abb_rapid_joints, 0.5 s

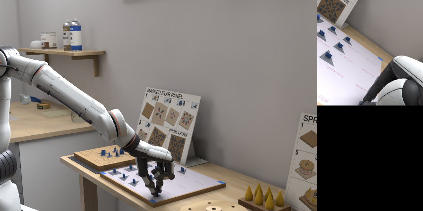R joints 67 4 120 44 42 -96, 385 -433 40, 10 -4 -99, 92 -37 11, 0, tips 21 56 177, 24 74 179, 9 62 105, -14 57 94, -30 56 84. Torso joints 411. Base. Camera -714 -1311 563, 78 61 -17, 61 -79 -3
MoveAbsJ [66.8,3.7,119.8,44.3,42.0,-95.9], vmax, fine, tool0;
g_MoveTo 0.0;
Set_thumb [21.4,56.0,176.8];
Set_index [23.7,74.4,178.6];
Set_middle [8.6,61.9,104.9];
Set_ring [-14.0,57.2,93.5];
Set_little [-30.2,55.7,84.1];
Set_torso [411.2];
Set_base [0.0,0.0,0.0];

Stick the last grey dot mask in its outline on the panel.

MoveAbsJ [66.5,2.2,119.3,41.9,43.0,-93.2], vmax, fine, tool0;
Set_thumb [22.3,66.2,173.2];
Set_index [25.6,63.0,174.9];
Set_middle [8.6,62.0,96.8];
Set_ring [-13.9,57.6,85.1];
Set_little [-29.0,57.0,77.8];
